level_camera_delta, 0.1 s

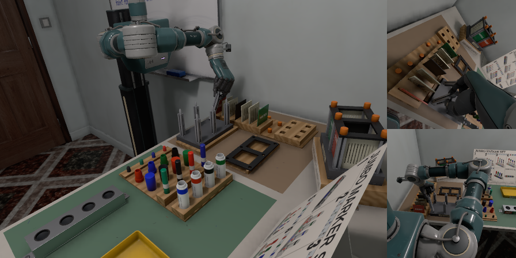R 72 360 962, -34 94 -2, 68 23 -70, 4, tips 15 32 124, 16 59 125, 7 44 64, -10 42 57, -22 41 52. Base. Camera 490, -4 46 89, 100 8 0

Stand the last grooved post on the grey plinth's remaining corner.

R502500500500500500496t501508497i501492498m500500500r500500500l500500500
